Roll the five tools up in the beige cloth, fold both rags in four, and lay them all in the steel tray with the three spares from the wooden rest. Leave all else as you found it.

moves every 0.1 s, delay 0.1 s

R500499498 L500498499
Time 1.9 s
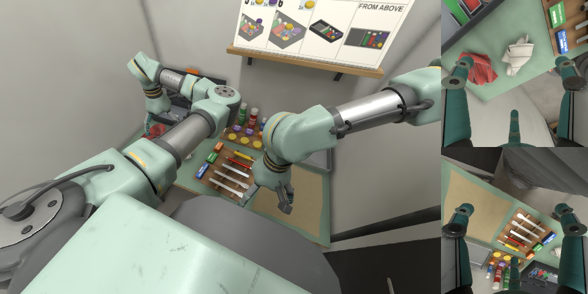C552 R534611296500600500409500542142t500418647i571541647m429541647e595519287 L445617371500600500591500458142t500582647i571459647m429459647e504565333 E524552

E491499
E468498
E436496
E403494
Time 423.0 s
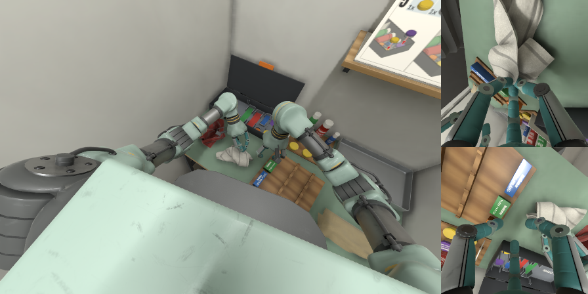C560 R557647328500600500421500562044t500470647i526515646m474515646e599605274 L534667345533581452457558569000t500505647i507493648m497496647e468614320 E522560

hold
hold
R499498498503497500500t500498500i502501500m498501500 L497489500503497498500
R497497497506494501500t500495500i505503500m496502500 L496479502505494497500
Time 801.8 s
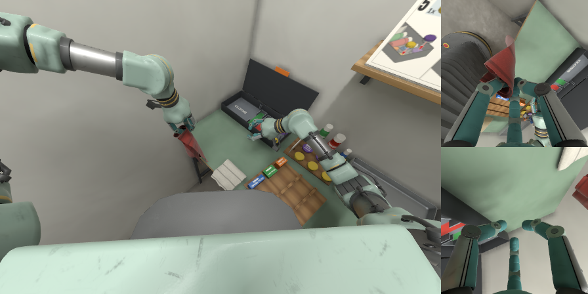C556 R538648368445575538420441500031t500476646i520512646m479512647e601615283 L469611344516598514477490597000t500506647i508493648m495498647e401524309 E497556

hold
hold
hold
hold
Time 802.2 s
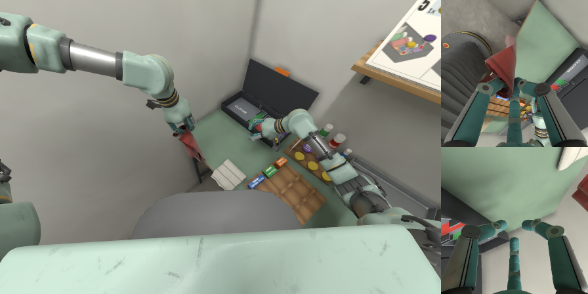C556 R538648368445575538420441500031t500476646i520512646m479512647e601615283 L469611344516598514477490597000t500506647i508493648m495498647e401524309 E497556

hold
hold
hold
hold
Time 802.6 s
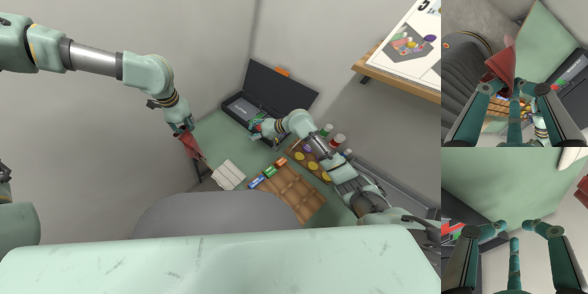C556 R538648368445575538420441500031t500476646i520512646m479512647e601615283 L469611344516598514477490597000t500506647i508493648m495498647e401524309 E497556

hold
hold
hold
hold
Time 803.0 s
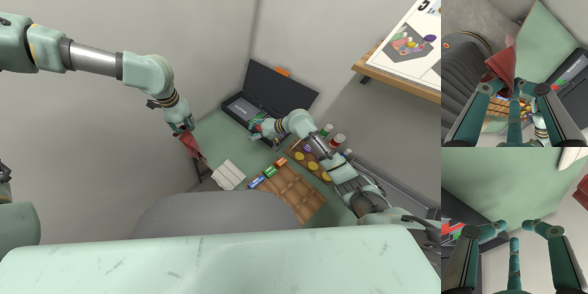C556 R538648368445575538420441500031t500476646i520512646m479512647e601615283 L469611344516598514477490597000t500506647i508493648m495498647e401524309 E497556

hold
hold
hold
hold
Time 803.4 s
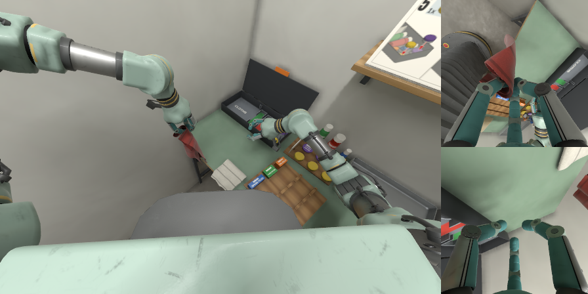C556 R538648368445575538420441500031t500476646i520512646m479512647e601615283 L469611344516598514477490597000t500506647i508493648m495498647e401524309 E497556

hold
hold
hold
hold
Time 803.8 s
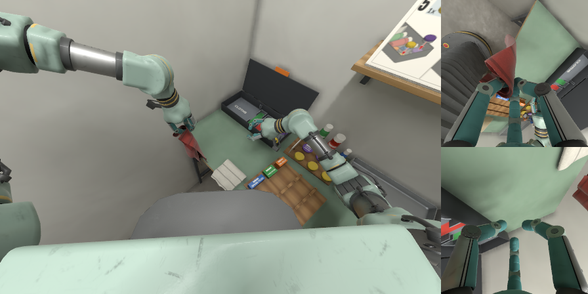C556 R538648368445575538420441500031t500476646i520512646m479512647e601615283 L469611344516598514477490597000t500506647i508493648m495498647e401524309 E497556

hold
hold
hold
hold
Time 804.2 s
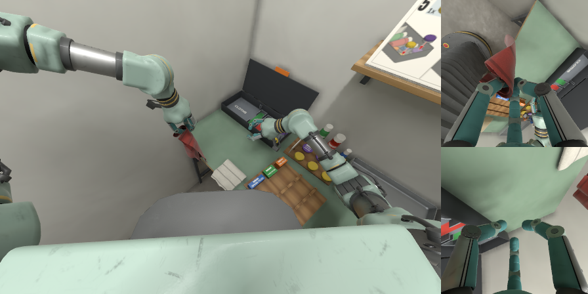C556 R538648368445575538420441500031t500476646i520512646m479512647e601615283 L469611344516598514477490597000t500506647i508493648m495498647e401524309 E497556

hold
L496501496500500501500
L493504493499500502500
L492506492498500502500
L493508493498500502500
L496511495498500502500
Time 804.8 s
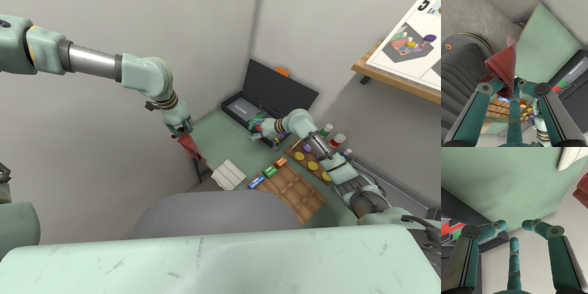C556 R538648368445575538420441500031t500476646i520512646m479512647e601615283 L467612343514598513477491597000t500506647i508493648m495498647e401524309 E497556

L498514497498500502500
L500516499
L501517500499500502500
L502516500499500502500
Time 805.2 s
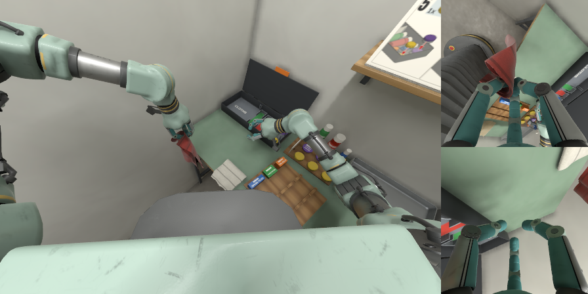C556 R538648368445575538420441500031t500476646i520512646m479512647e601615283 L467617342512599511477492597000t500506647i508493648m495498647e402526310 E497556

L503513501499500502500
L505509503499500502500e512505508
L508505506498500502500e516503509
L512502510498500502500e520502510
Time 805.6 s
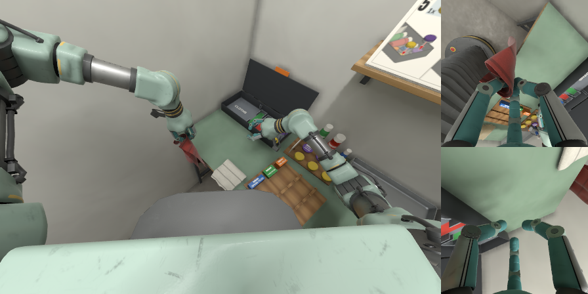C556 R538648368445575538420441500031t500476646i520512646m479512647e601615283 L468622343510599509477493597000t500506647i508493648m495498647e405529312 E497556

L515501512498500502500e523503511
L518501514498500502500
L519501515498500502500
L518502515
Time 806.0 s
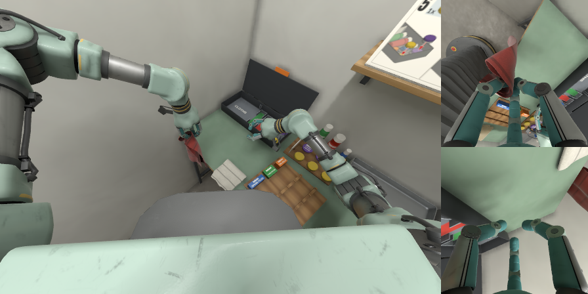C556 R538648368445575538420441500031t500476646i520512646m479512647e601615283 L473623348507600506478495597000t500506647i508493648m495498647e414530317 E497556

L518503514499500502500
L517503514
L517504514499500502500
L517505514
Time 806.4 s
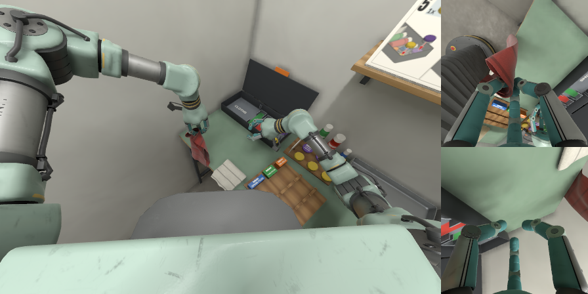C556 R538648368445575538420441500031t500476646i520512646m479512647e601615283 L479624353505600505478496597000t500506647i508493648m495498647e420532319 E497556

L517506513499500501500
L516506513
L515508512
L514509512
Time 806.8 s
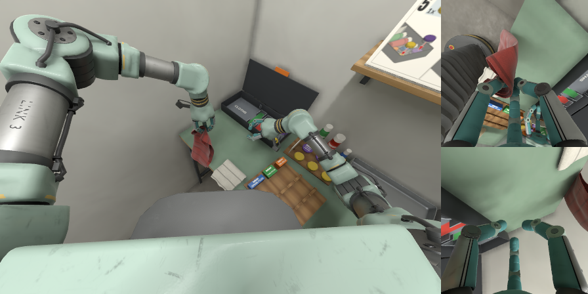C556 R538648368445575538420441500031t500476646i520512646m479512647e601615283 L484627357504600504478497597000t500506647i508493648m495498647e427535321 E497556

L513510511
L513512510
L512512510
L508509506
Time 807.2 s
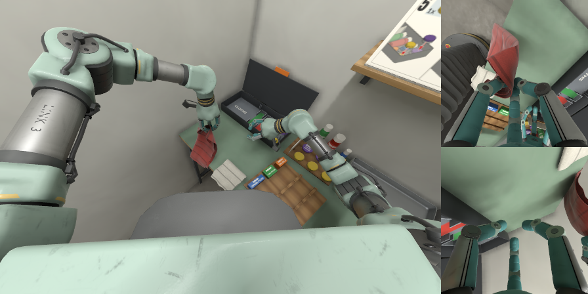C556 R538648368445575538420441500031t500476646i520512646m479512647e601615283 L489630361504600504478497597000t500506647i508493648m495498647e433540323 E497556

L504504503
hold
hold
L499498499500500500500
hold
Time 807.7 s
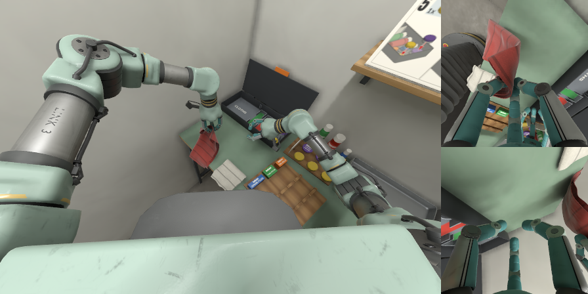C556 R538648368445575538420441500031t500476646i520512646m479512647e601615283 L491632363504600504478497597000t500506647i508493648m495498647e436543324 E497556

hold
hold
hold
L498499498
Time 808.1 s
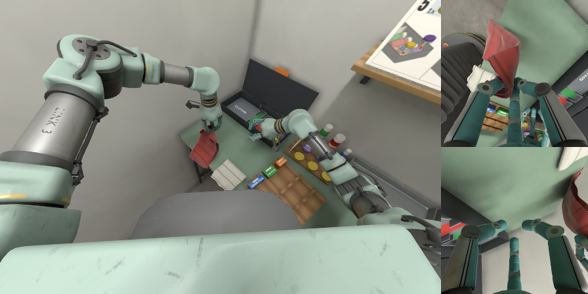C556 R538648368445574538420441500031t500476646i520512646m479512647e601615283 L491632363504600504478497597000t500506647i508493648m495498647e436543324 E497556

hold
hold
hold
hold
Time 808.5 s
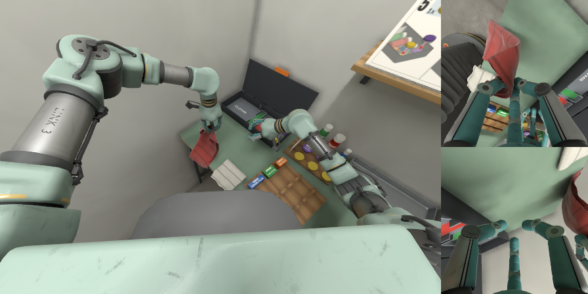C556 R538648368445574538420441500031t500476646i520512646m479512647e601615283 L491632363504600504478497597000t500506647i508493648m495498647e436543324 E497556

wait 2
L500503500
L502508502501500499500
L503512503502500498500
L504513503502500497500e505511501
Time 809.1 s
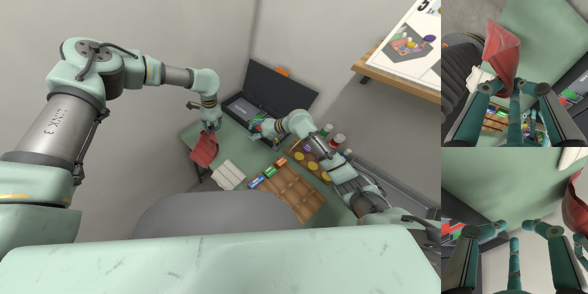C556 R538648368445574538420441500031t500476646i520512646m479512647e601615283 L491634364504600504478497597000t500506647i508493648m495498647e436544324 E497556

L503514502502500497500e504512501
L502514501503500497500e501514501
L501515500504500496500e497513500
L500515500506500495500e492513500
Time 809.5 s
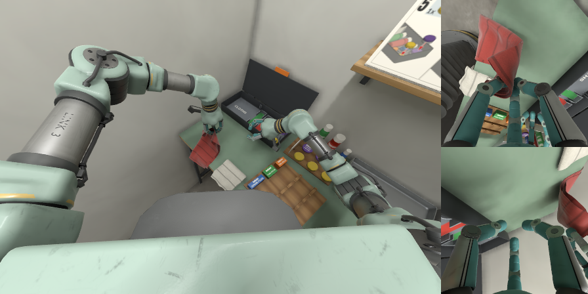C556 R538648368445574538420441500031t500476646i520512646m479512647e601615283 L492639365507599507478495597000t500506647i508493648m495498647e437548324 E497556

L500515500507500493500
L500515499507500493500
L499515499507500492500
L499515498507500493500
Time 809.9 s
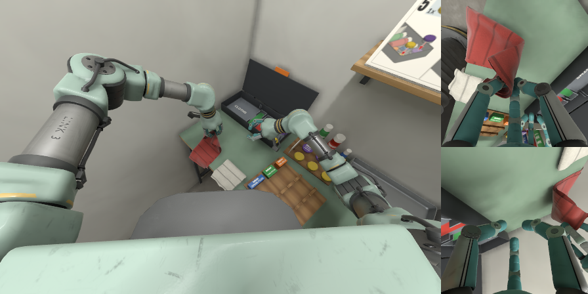C556 R538648368445574538420441500031t500476646i520512646m479512647e601615283 L493644365514598514477490597000t500506647i508493648m495498647e433551324 E497556

L499511498505500494500
hold
hold
hold
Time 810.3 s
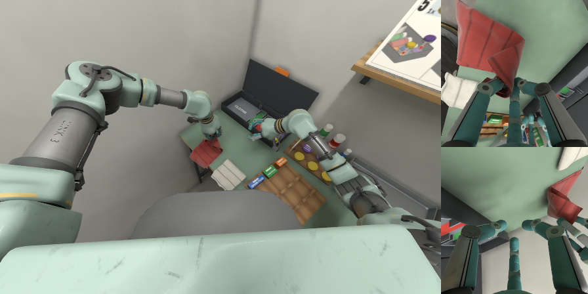C556 R538648368445574538420441500031t500476646i520512646m479512647e601615283 L493648365520596519476486596000t500506647i508493648m495498647e430554323 E497556

hold
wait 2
L496500496503500497500
L493503494506500494500
L489505491509500491500
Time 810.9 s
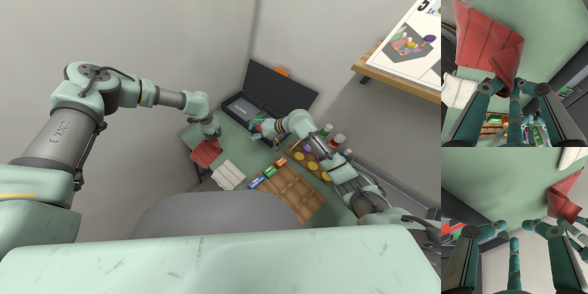C556 R538648368445574538420441500031t500476646i520512646m479512647e601615283 L493649365523595521476484596000t500506647i508493648m495498647e427555323 E497556

L488506489510500490500
L488506488510500489500
L488506488509500489500
L487507488509500489500
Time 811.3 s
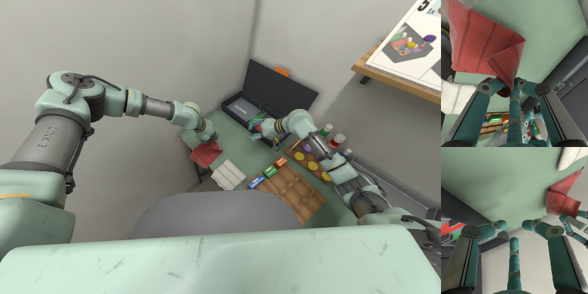C556 R538648368445574538420441500031t500476646i520512646m479512647e601615283 L490651363532590530474478594000t500506647i508493648m495498647e419558320 E497556

L486508487509500490500
L485509486509500490500
L484509486510500490500
L484509486510500490500
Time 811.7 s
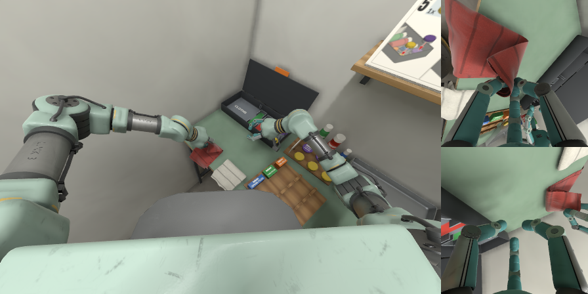C556 R538648368445574538420441500031t500476646i520512646m479512647e601615283 L485654359543581540471471591000t500506647i508493648m495497647e403571312 E497556

L484509486510500490500
L484509486509500491500
L484509487508500491500
L485509487507500492500
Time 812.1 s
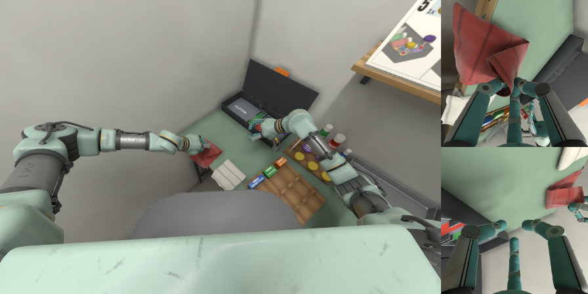C556 R538648368445575538420441500031t500476646i520512646m479512647e601615283 L480657355551572548467465588000t500506647i508493648m495497647e393583301 E497556

L486509488507500492500
L487510488507500492500
L488510489507500492500
L489510490507500493500
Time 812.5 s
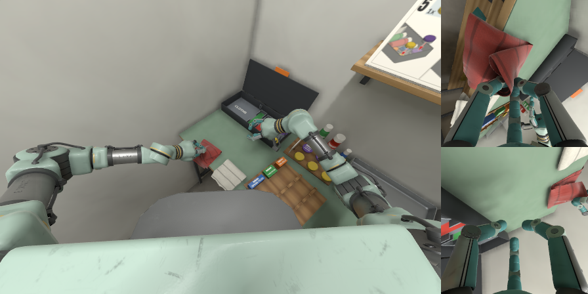C556 R538648368445575538420441500031t500476646i520512646m479512647e601615283 L477660352557564552464462585000t500506647i508493648m495497647e388589294 E497556

L489510490506500494500
L490511491506500495500
L491511492505500495500
L493512493505500495500
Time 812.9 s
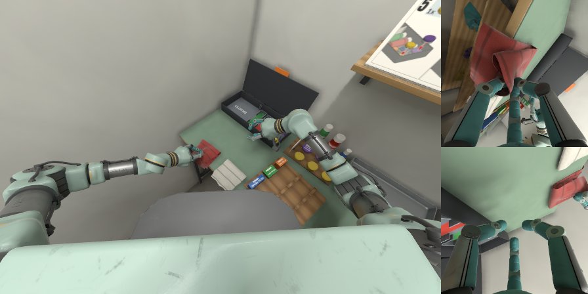C556 R538648368445575538420441500031t500476646i520512646m479512647e601615283 L473664349561556556462459583000t500506647i508493648m495497647e384599282 E497556

L493511493505500495500
L495508494
hold
hold
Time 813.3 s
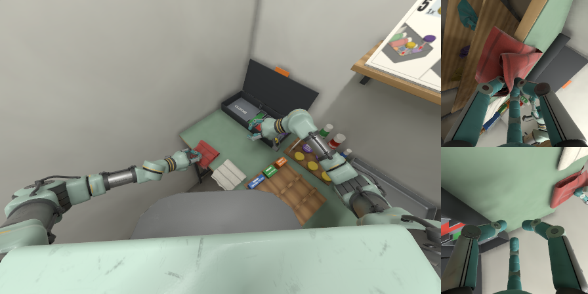C556 R538648368445575538420441500031t500476646i520512646m479512647e601615283 L472667348563551558460457581000t500506647i508493648m495497647e384604276 E497556

L500500499
hold
hold
hold
hold
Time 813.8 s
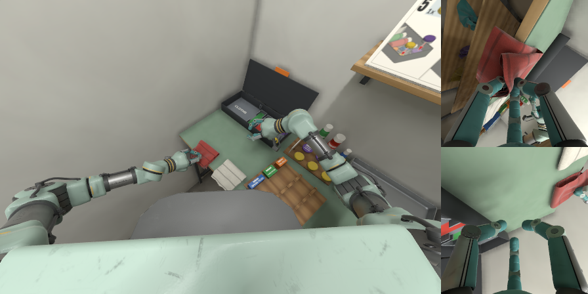C556 R538648368445575538420441500031t500476646i520512646m479512647e601615283 L471667348563550559460457581000t500506647i508493648m495497647e384605275 E497556

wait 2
Lm532518469
Lt500479486i472518477m525514478
Lt500496495i489509491m508504492
Lt500509499i504500498m493496499
Lt500511500i507499499m490494500
Lt500511501i508498499m489492501
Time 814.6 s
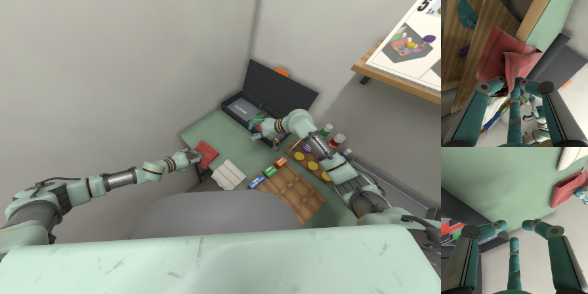C556 R538648368445575538420441500031t500476646i520512646m479512647e601615283 L471667348563550559460457581004t500510645i509493646m492497645e384605275 E497556

Lt500506501i506498500m493495501
Lt500501500i502499500m498498501
Lt500499500m500500501
L498499498502500498500t500499500
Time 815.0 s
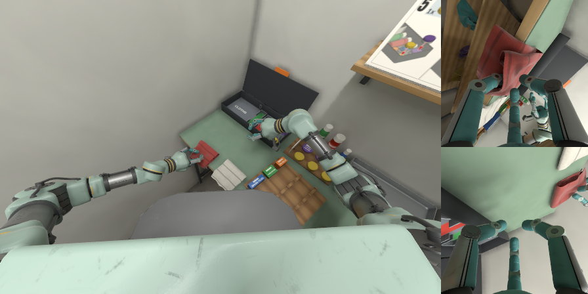C556 R538648368445575538420441500031t500476646i520512646m479512647e601615283 L471667348563550559460457581020t500518647i516491646m484491647e384605275 E497556

L496499496503500497500t500501500
L494500493504500496500t500501500
L493500492504500496500
L492500491504500496500
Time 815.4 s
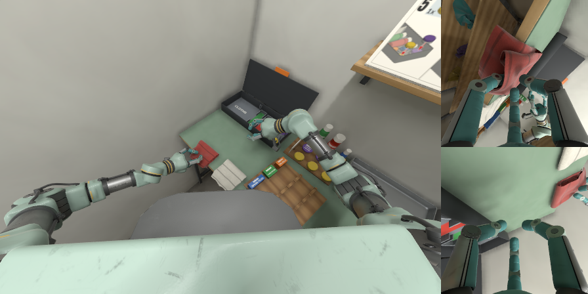C556 R538648368445575538420441500031t500476646i520512646m479512647e601615283 L470667347565547560458456579020t500518647i515492646m485491647e384607271 E497556

L491500492504500495500
L491499491505500494500
L490500490506500493500
L489500489507500493500
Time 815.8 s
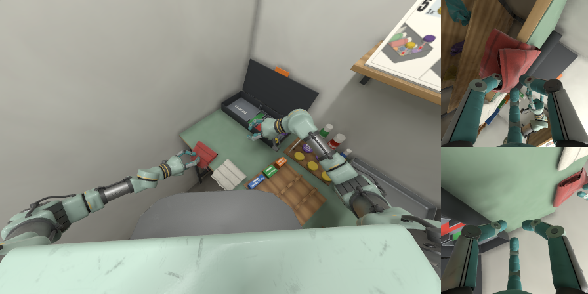C556 R538648368445575538420441500031t500476646i520512646m479512647e601615283 L468667344568540562456455577020t500518647i515492646m485491647e384611264 E497556

L488499488507500493500
L487499488507500493500
L486498488507499493500
L489499490506499495500
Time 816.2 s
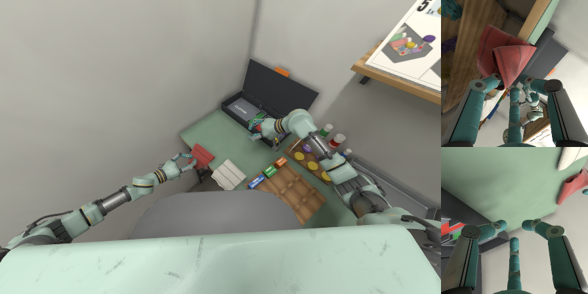C556 R538648368445575538420441500031t500476646i520512646m479512647e601615284 L463667340571528565452452573020t500518647i515492646m485491647e386618251 E497556

hold
hold
L500498499500500499500
hold
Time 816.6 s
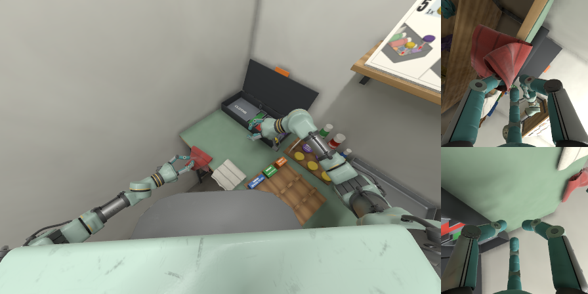C556 R538648369445575538420441500031t500476646i520512646m479512647e601615284 L462667339571524566450451572020t500518647i515492646m485491647e387620247 E497556

hold
hold
hold
hold
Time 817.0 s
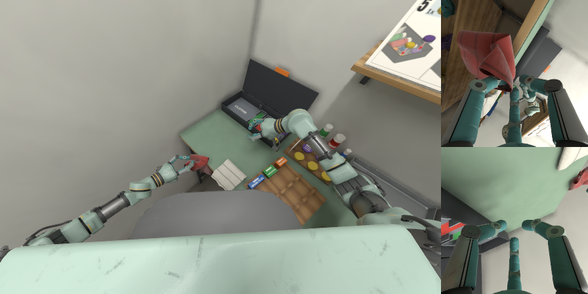C556 R538648369445575538420441500031t500476646i520512646m479512647e601615284 L462667339571524566450452572020t500518647i515492646m485491647e387620247 E497556

hold
hold
hold
hold
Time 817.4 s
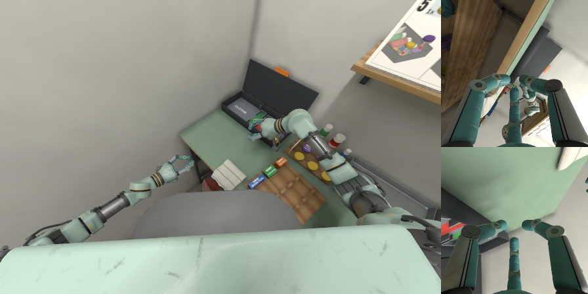C556 R538648369445575538420441500031t500476646i520512646m479512647e601615284 L462667339571524566450452572020t500518647i515492646m485491647e387620247 E497556

hold
hold
hold
hold
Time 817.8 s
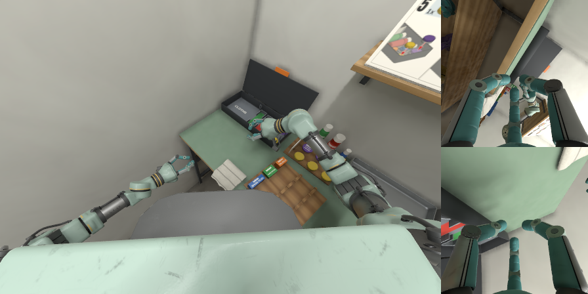C556 R538648369445575538420441500031t500476646i520512646m479512647e601615284 L462667339571524566450452572020t500518647i515492646m485491647e387620247 E497556

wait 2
L499500498496500505500t500503500i503498500m497498499
L497500496491500510500t500510500i509494500m491495499
L496500495487500514500
L494501494485500516500
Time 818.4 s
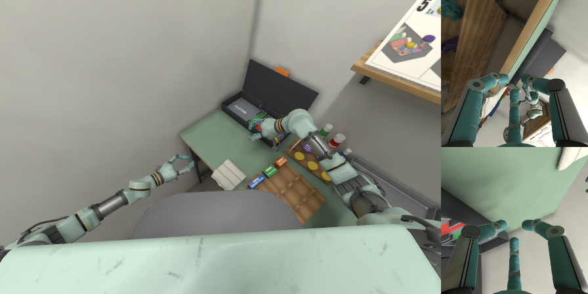C556 R538648369445575538420441500031t500476646i520512646m479512647e601615284 L461668339569535564454453576034t500526647i521488646m479488646e382614252 E497556

L494502494485500517500
L493503493485500517500i501500500
L493503493485500517500
L493503493484500517500
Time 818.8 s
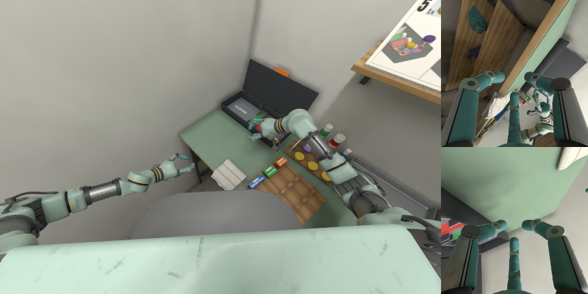C556 R538648369445575538419441500031t500476646i520512646m479512647e601615283 L459669337560557556462459583040t500528647i524486646m476486646e375599268 E497556

L493503493484500517500
L494503493484501517500
L494504493484501517500
L495503494484501517500
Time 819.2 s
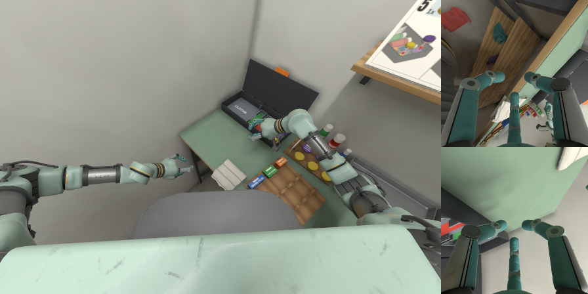C556 R538648368445575538419441500031t500476646i520512646m479512647e601615283 L457671335550574546468466589040t500528647i524486646m476486646e376589280 E497556

L495503494484500517500e526464549
L496503495485500517500e529465547
L497501496489500512500
L498500497494500507500
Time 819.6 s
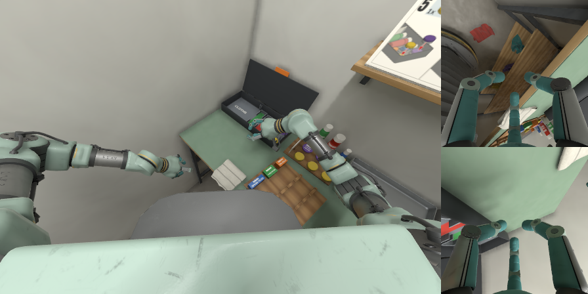C556 R538648368445575538420441500031t500476646i520512646m479512647e601615283 L455673333533589531474477594040t500528647i524486646m476486646e384575297 E497556

hold
hold
hold
hold
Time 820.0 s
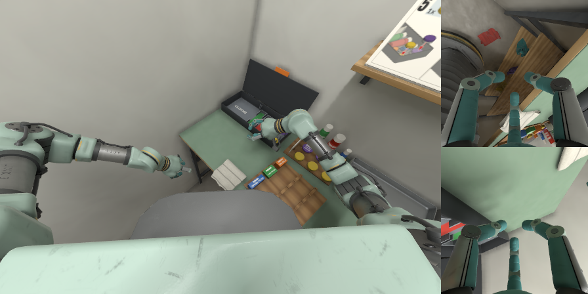C556 R538648368445575538420441500031t500476646i520512646m479512647e601615283 L455673332531591529474479594040t500528647i524486646m476486646e385574299 E497556

hold
hold
L502499500
hold
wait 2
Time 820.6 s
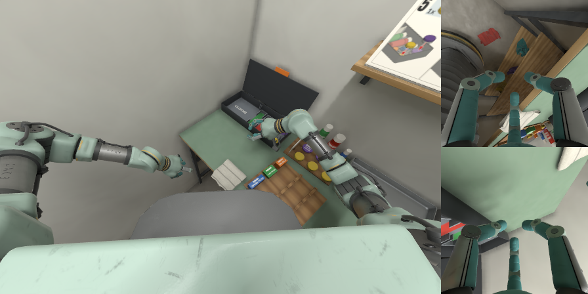C556 R538648368445575538420441500031t500476646i520512646m479512647e601615283 L455673332531591529474479594040t500528647i524486646m476486646e386574299 E497556

hold
E507499
E525497
E553495
E584492
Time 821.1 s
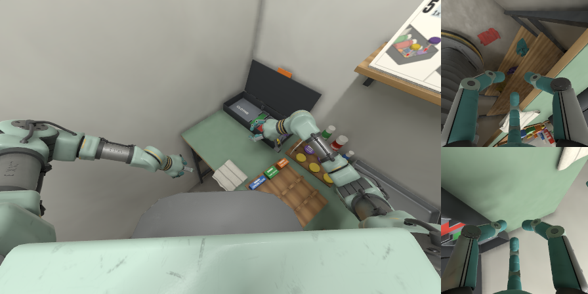C556 R540648368445575538420441501031t500476646i520512646m479512647e602615282 L457673333531591528476479595040t500528647i524486646m476486646e387574301 E499556

E613490
E637487
E653486
E660485
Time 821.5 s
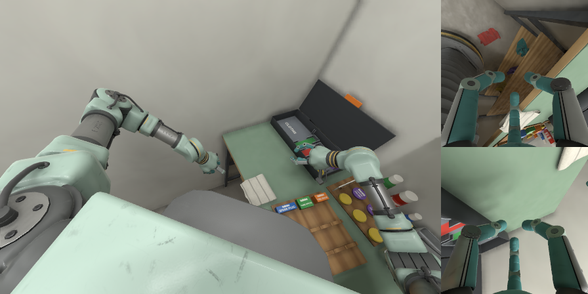C554 R586646344463575555425441530031t500476646i520512646m479512647e612613242 L495671342539591515512479597040t500528647i524486646m476486646e419572338 E523554

E658486
E647487
E627488
E601491
